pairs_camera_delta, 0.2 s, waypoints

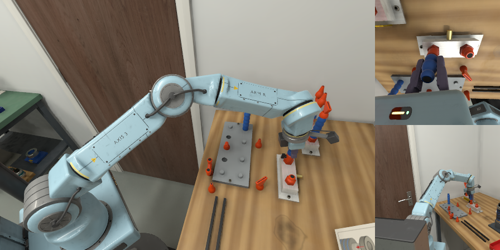R 346 93 622, 30 70 65, -10 70 -70, 25. Camera 633, -12 -72 -69

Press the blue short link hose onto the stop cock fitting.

position x=+0 y=-1 z=-1 grip=+12
